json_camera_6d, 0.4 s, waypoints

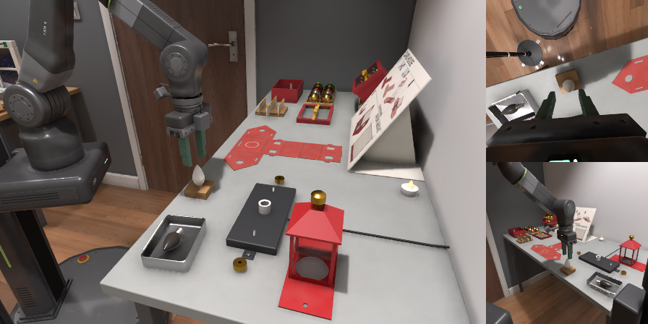R -118 -14 770, 4 88 47, 50 -42 76, 45. Base. Camera 451, -4 -88 -47
{"arm": {"position": [-0.118, -0.014, 0.770], "rotation": [-0.865, -0.204, 0.458, 0.500, -0.423, 0.756], "gripper": 0.045}, "base": [0.000, 0.000, 0.000]}

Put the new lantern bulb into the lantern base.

{"arm": {"position": [-0.113, 0.037, 0.801], "rotation": [-0.865, -0.205, 0.457, 0.500, -0.422, 0.756], "gripper": 0.045}, "base": [0.000, 0.000, 0.000]}
